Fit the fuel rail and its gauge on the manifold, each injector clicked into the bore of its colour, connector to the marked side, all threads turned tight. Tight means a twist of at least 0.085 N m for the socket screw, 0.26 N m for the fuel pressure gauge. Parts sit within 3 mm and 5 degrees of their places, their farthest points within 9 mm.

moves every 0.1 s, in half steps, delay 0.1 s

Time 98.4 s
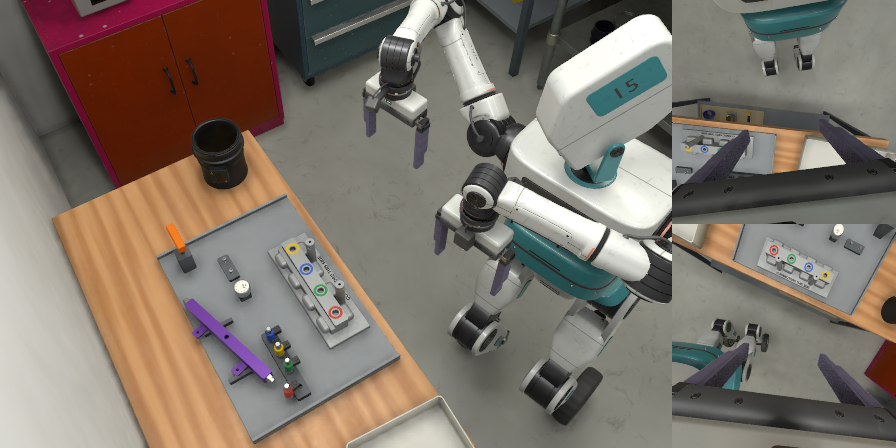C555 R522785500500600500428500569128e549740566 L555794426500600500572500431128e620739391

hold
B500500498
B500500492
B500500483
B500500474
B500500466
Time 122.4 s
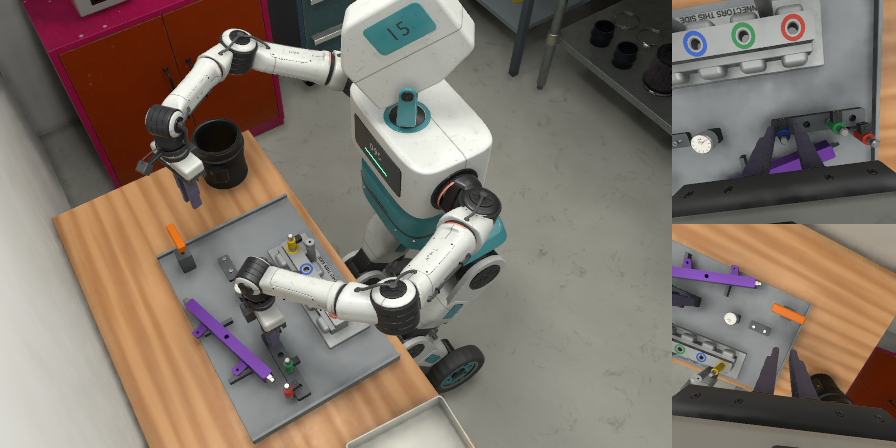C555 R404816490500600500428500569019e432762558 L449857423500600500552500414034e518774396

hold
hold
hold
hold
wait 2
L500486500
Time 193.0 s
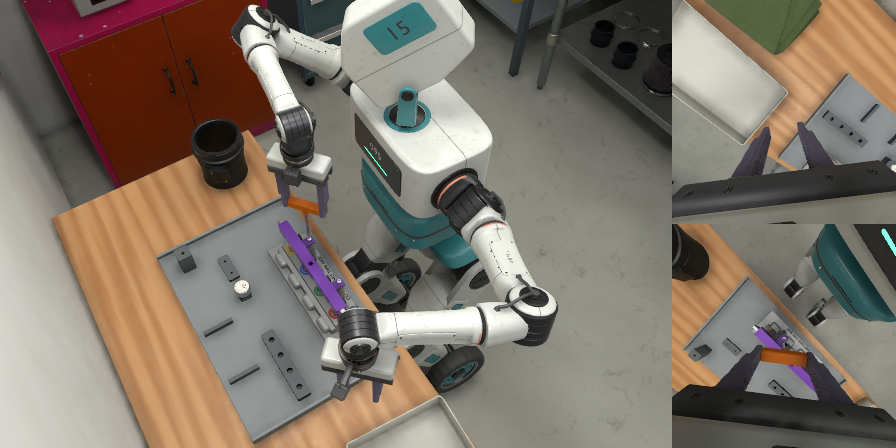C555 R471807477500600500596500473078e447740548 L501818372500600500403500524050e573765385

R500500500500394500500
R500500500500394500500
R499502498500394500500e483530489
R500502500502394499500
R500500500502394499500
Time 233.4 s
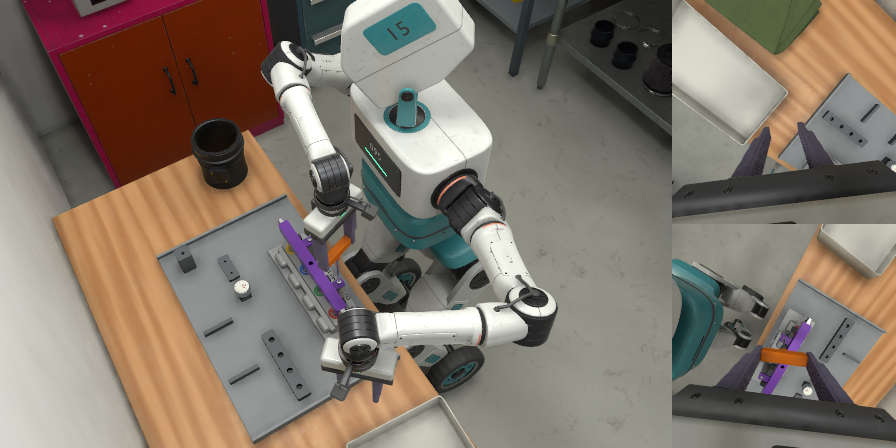C555 R489808447500600500440500420078e466740518 L501818372500600500403500524050e573765385

R502500499500398500500
R500500500500396500500
R500500500500394500500
R500500500500394500500
R500500500500394500500
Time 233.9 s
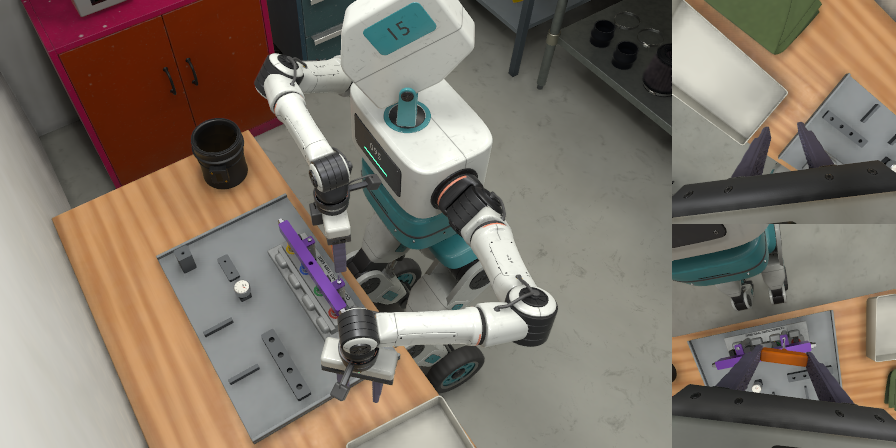C555 R489807447500600500528500404078e461746516 L501818372500600500403500524050e573765385

R500500500500394500500
R500500500500394500500
R500500500500394500500
R500500500500394500500
R500500500500394500500e496510497
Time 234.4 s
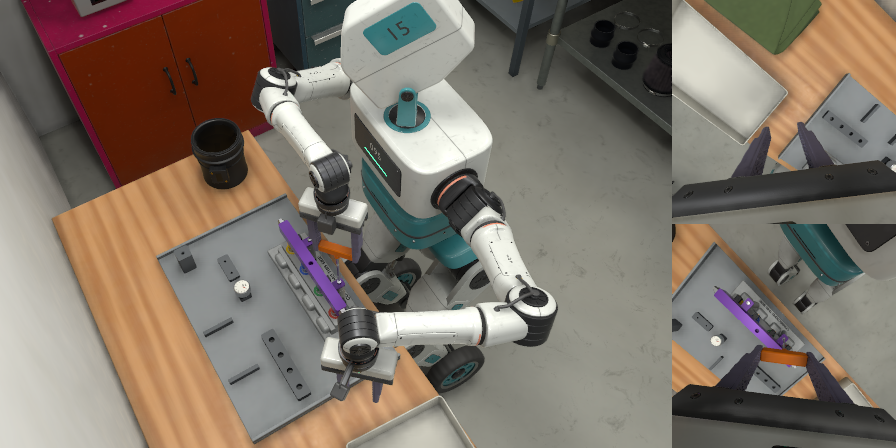C555 R489807447500600500596500473078e458753514 L501818372500600500403500524050e573765385

R499500498500394500500e500500500
R500500500500394500500e498500501
R500500500500394500500e499496503
R500500500500394500500
R500500500500394500500e500502500
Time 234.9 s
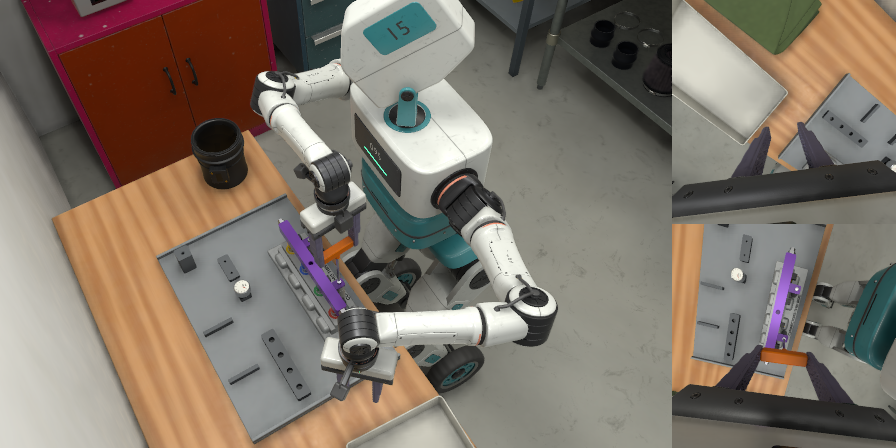C555 R489807447500600500574500567078e457754513 L501818372500600500403500524050e573765385

R500502500502394499500e503498501
R500500500502394499500
R500500500500394500500e500498500
R500500500500394500500
R500498500500394500500e500498500
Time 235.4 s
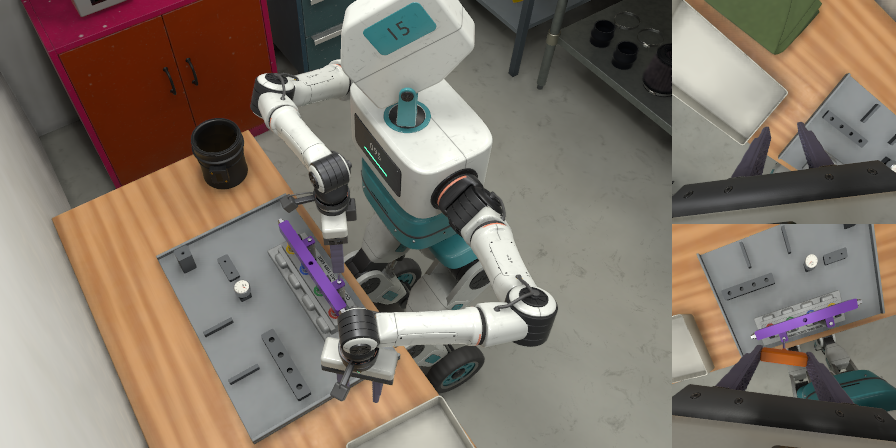C555 R489808447500600500482500598078e457755513 L501818372500600500403500524050e573765385

R502500499500394500500e503496501
R500500500500394500500e502498499
R500500500500394500500e502498499
R500500500500402500500
R500500500500440500500
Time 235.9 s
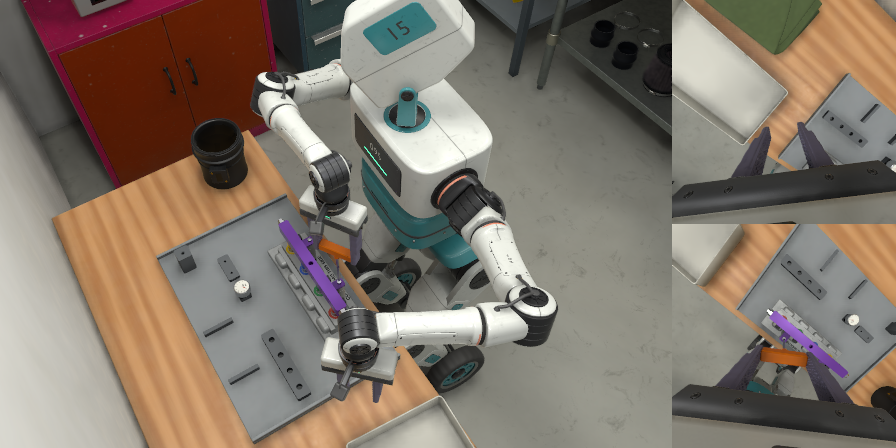C555 R489808447500600500407500537078e457754513 L501818372500600500403500524050e573765385

R500500500500478500500
hold
hold
R500504500
R500508500
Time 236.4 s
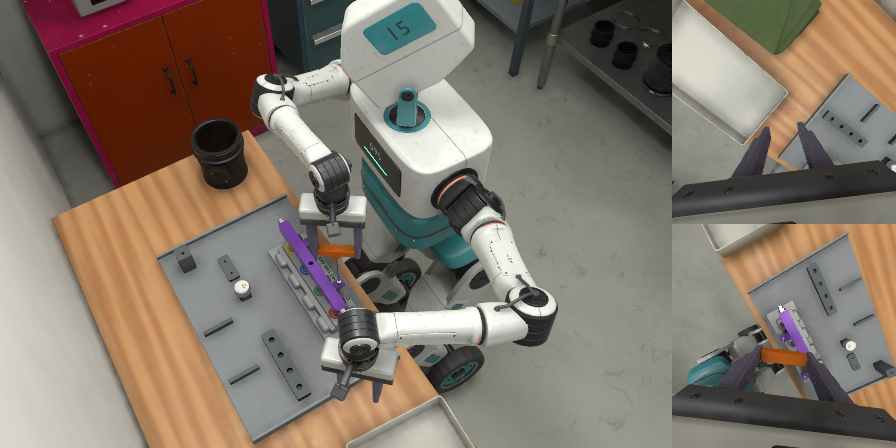C555 R489807447500600500401500510078e457756513 L501818372500600500403500524050e573765385

R500510500
R500510500500506500500
R500506500500544500500e503488505
R500502500500586500500
R500502500500604500500
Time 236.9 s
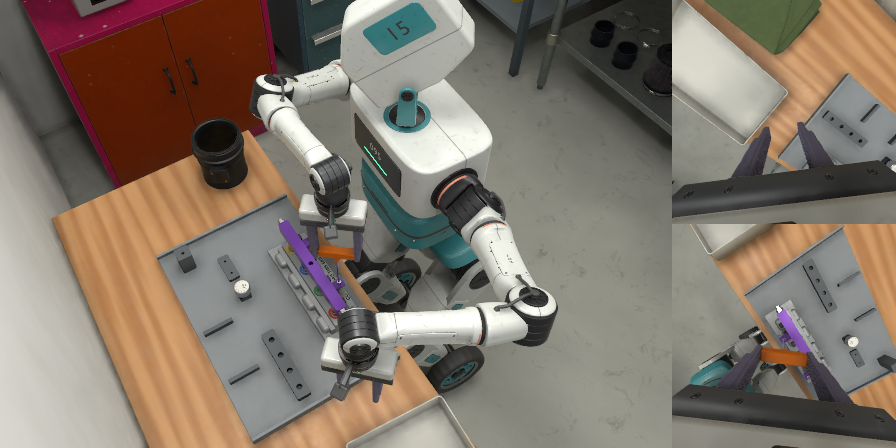C555 R489810447500600500403500525078e457755513 L501818372500600500403500524050e573765385

R500502500500606500500
R500502500500608500500e510474510
R500502500500608500500
R500502500500606500500
R500502500500606500500
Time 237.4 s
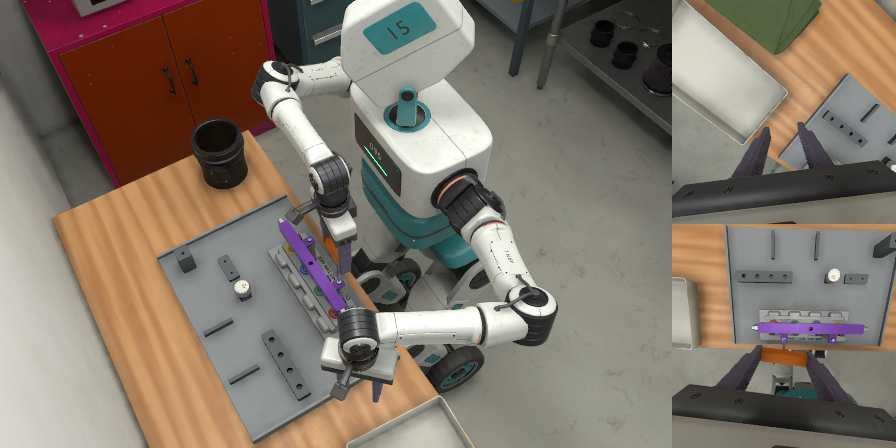C555 R489810447500600500469500595078e459749515 L501818372500600500403500524050e573765385

R500502500500608500500e517474509
R500502500500608500500
R500502500500606500500
R500502500500606500500
R500502500500608500500
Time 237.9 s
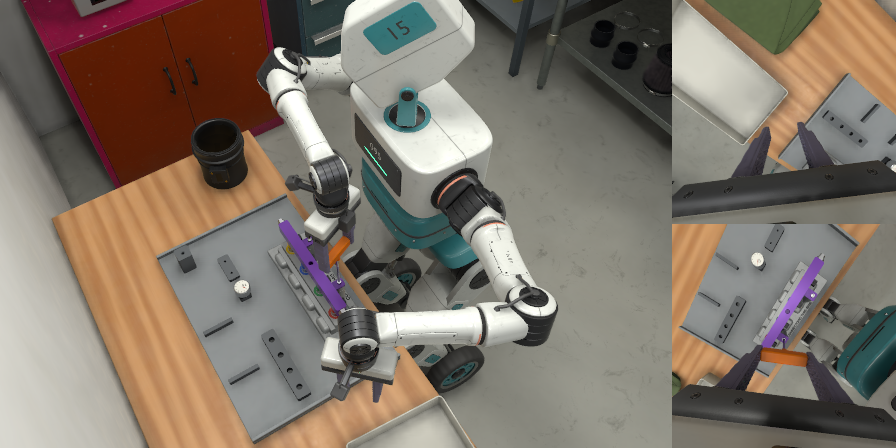C555 R489810447500600500565500576078e463742517 L501818372500600500403500524050e574765385

R500502500501608502500e515486503
R500502500501606502500e504498500
R500502500500606500500e497504499
R500502500500606500500e498502501
R500502500500608500500e499502498
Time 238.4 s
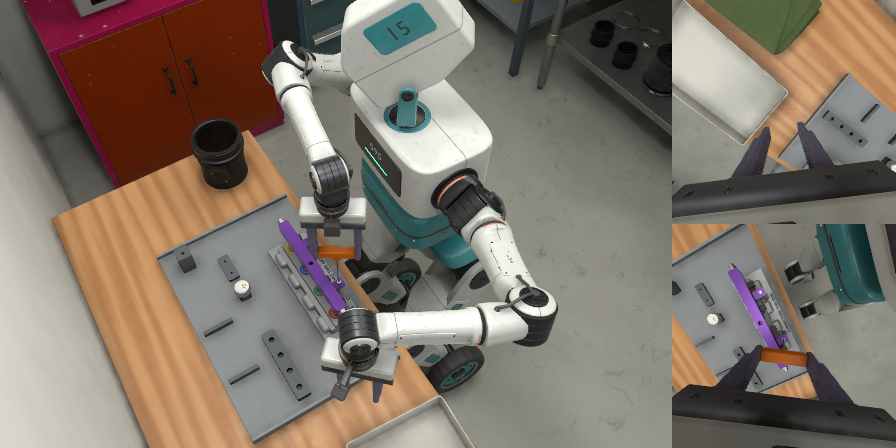C555 R489810447500600500600500494078e466740518 L501818372500600500403500524050e573765385

R500502500501608502500e502498499
R500502500500606500500e502498499
R500502500500606500500e497504499
R500502500500608500500e499504498
R500502500500608500500e499502498
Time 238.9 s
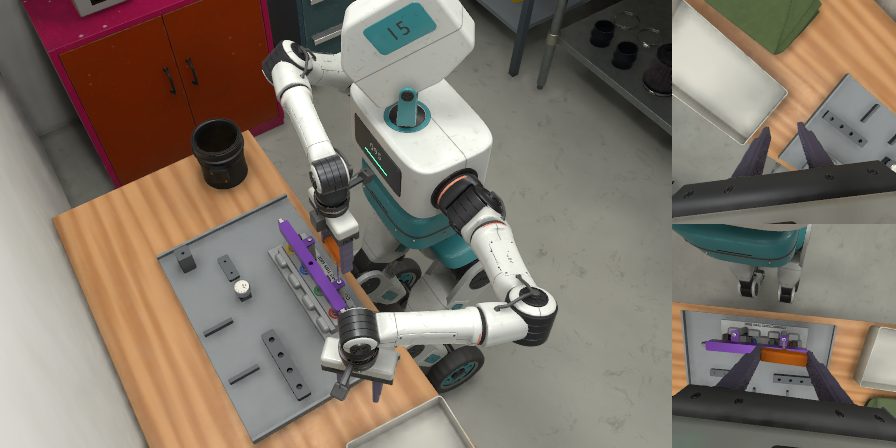C555 R489810447500600500538500408078e466740518 L501818372500600500403500524050e573765385

R500502500500606500500e496504497
R500502500500606500500e499500498
R500502500500600500500e501500497
R500502500500562500500
R500502500500522500500
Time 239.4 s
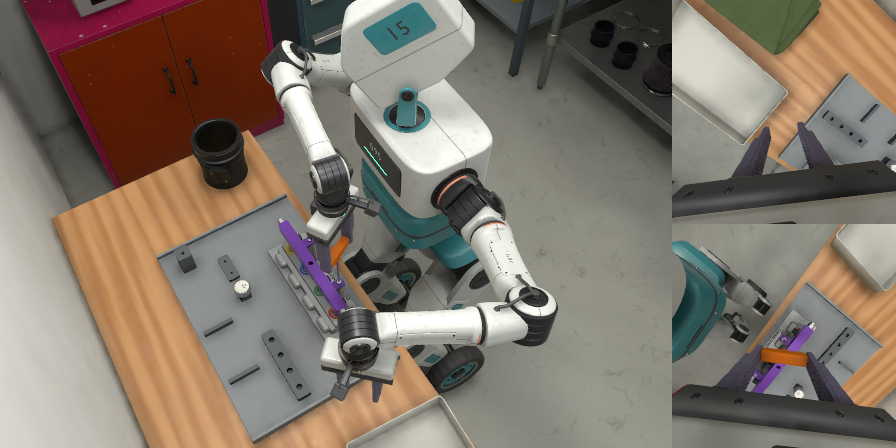C555 R489810447500600500443500418078e466740518 L501818372500600500403500524050e573765385

hold
hold
R500494500502492499500
R500486500502480499500
R500486500500446500500
